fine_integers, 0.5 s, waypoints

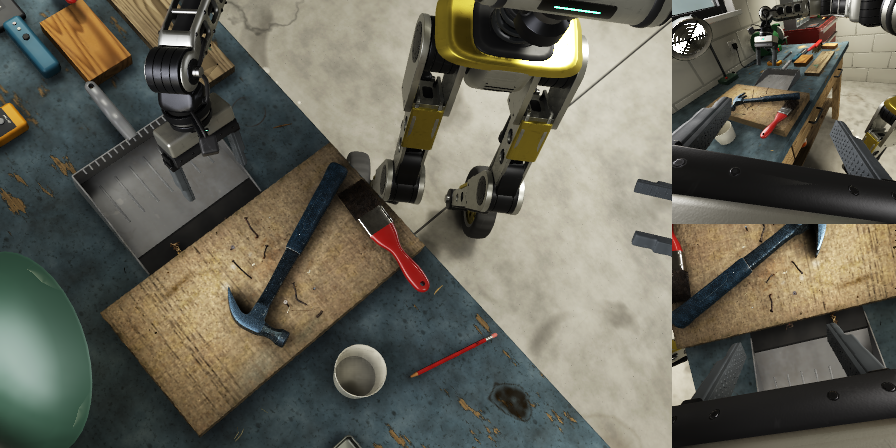R 380 -527 164, 31 30 -90, 69 -72 -1, 90. L 431 93 312, -23 -95 -21, -86 30 -41, 110. Camera 888 -465 1330, -36 11 -93, -6 99 14
38016,-52744,16416,-27016,-10781,-6068,8985,43056,9310,31238,8667,-17727,12253,11000

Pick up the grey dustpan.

37078,-58311,16902,-27009,-10993,-5966,8985,43076,9311,31223,8665,-17721,12249,11000
